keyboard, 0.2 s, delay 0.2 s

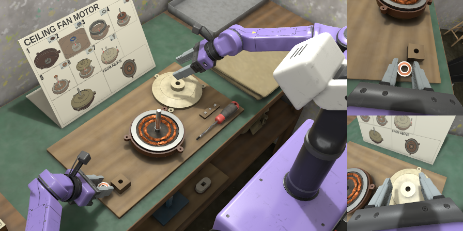R 94 980 1056, -72 68 10, 14 0 99, 64. L -115 1071 656, 54 68 49, 68 0 -74, 34. Base. Camera 1924, 6 75 65, 100 -8 0

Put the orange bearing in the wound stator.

L> d4 r25 w7 q3 x10
